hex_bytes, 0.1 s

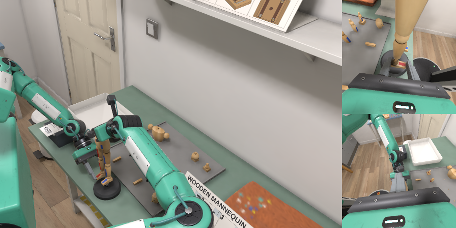R -214 712 853, -55 57 60, 74 0 68, 0. L -232 943 857, 53 61 -58, -74 0 -67, 42. Base. Camera 1795, 3 60 80, 100 -5 0

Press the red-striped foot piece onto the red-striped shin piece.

800800800800800800FFF808806806800800800B4A800800800
